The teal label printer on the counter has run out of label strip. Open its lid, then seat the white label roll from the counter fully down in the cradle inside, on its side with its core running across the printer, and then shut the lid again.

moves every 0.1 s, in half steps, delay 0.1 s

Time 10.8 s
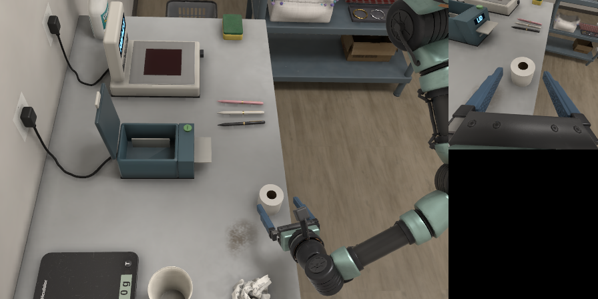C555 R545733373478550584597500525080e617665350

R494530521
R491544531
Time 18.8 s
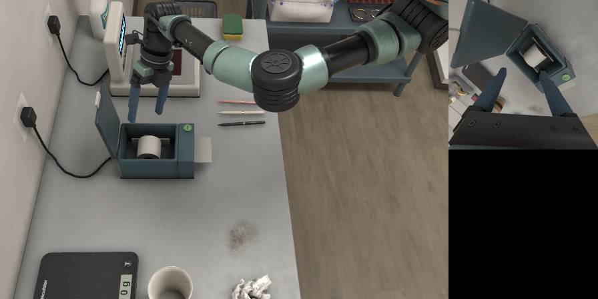C555 R464703414478595477565532569066e531634376

R467446497533452523500
R447452497533454523500
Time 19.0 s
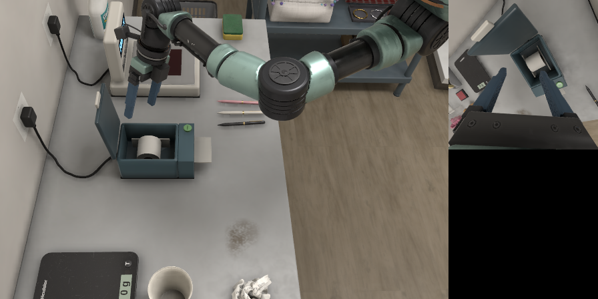C555 R460697413473595484548527583066e533634372

R431458497533454523500
R425460495531452522500
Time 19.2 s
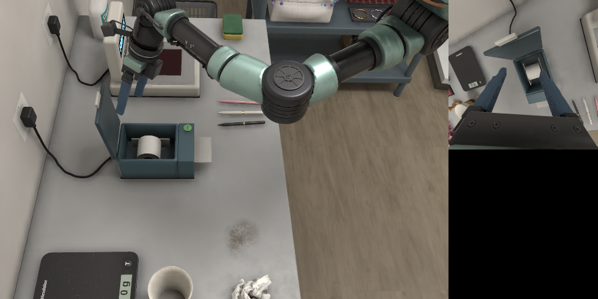C555 R453692413467594491530519593066e533634372

R422466496530454520500
R425482495525464520500
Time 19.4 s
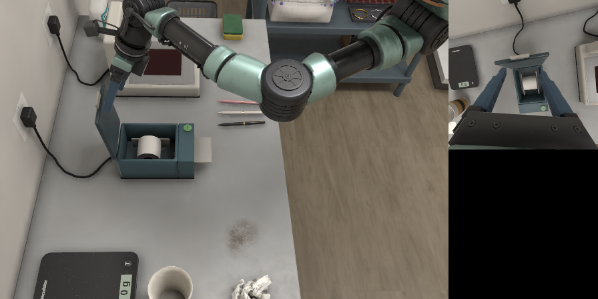C555 R444688412462592496512509599066e532634374

R434502494519474515500
R451524498511484509500
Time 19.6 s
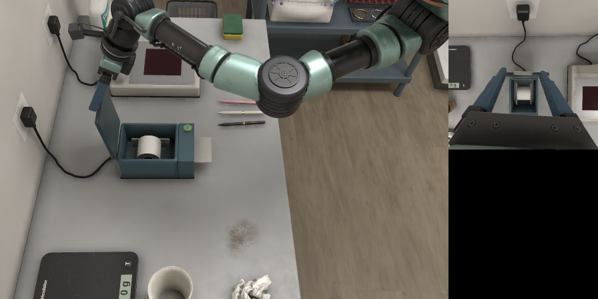C555 R437688412457590498500502600066e530636377

R470538500504492505500
R487534500
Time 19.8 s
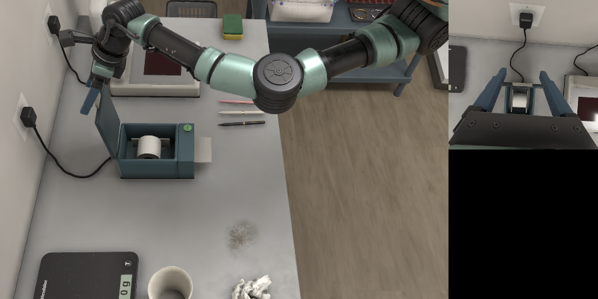C555 R433692411455589499497500600066e529637380

R500524500
R503512500
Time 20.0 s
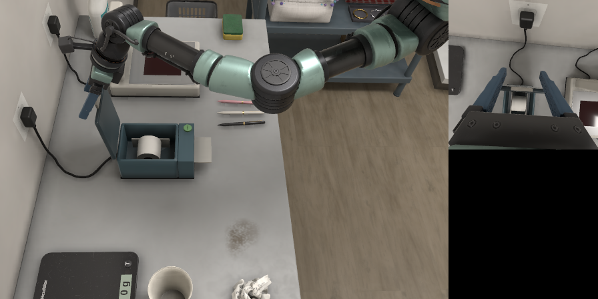C555 R433695412455589498497500600066e530639380

hold
hold
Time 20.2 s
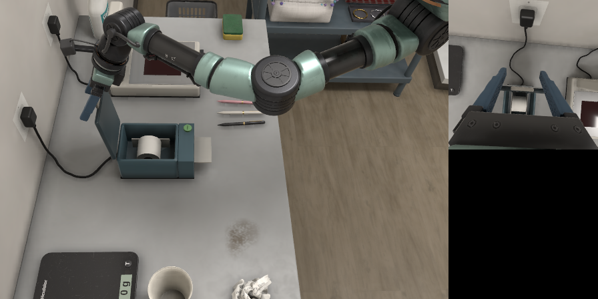C555 R433695411455589498497500600066e530639380

R514500501
R529496502
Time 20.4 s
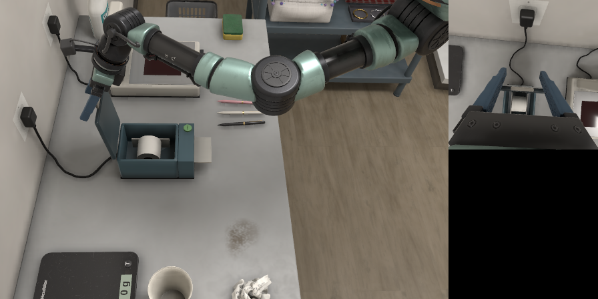C555 R434695412455589498497500600066e530639379

R541494499
R550496501
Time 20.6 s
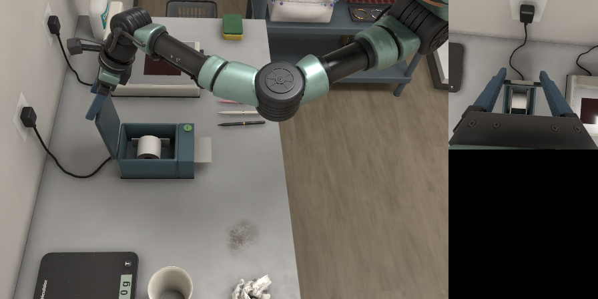C555 R439694412454589498497500600066e532640375

R560502501
R567506501501500498500
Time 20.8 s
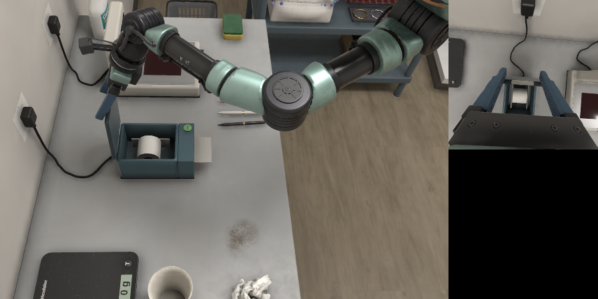C555 R445694412454589498497500600066e536641370

R572514502
R572524502500500497500
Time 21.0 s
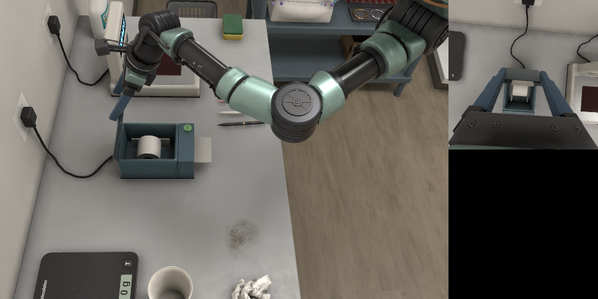C555 R453696412455589499497500600066e540642365

R569532503
R562538502500500497500
